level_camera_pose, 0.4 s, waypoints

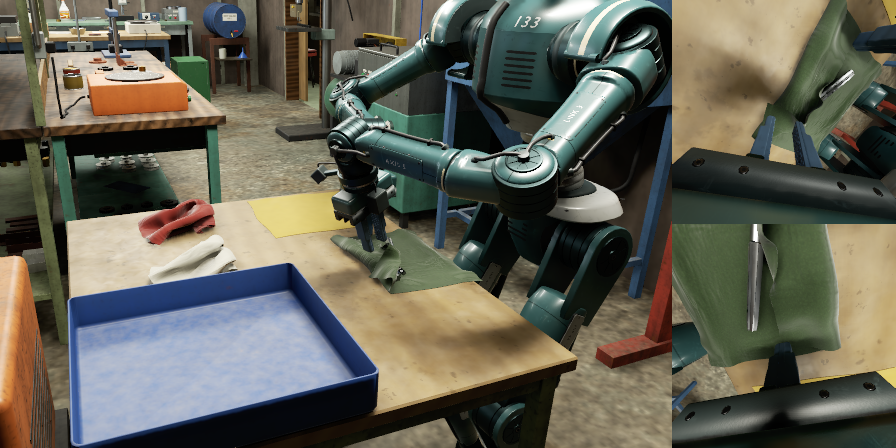R 74 494 1212, 0 100 0, -92 0 -40, 0. L 78 441 1031, 24 95 20, 69 -31 66, 26. Base. Camera 518, 1 37 93, 100 -2 0
R519623553500600500408500460000 L519610508524595520569469566026 B500500500

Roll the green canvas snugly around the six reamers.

L517613508538590521578457546026
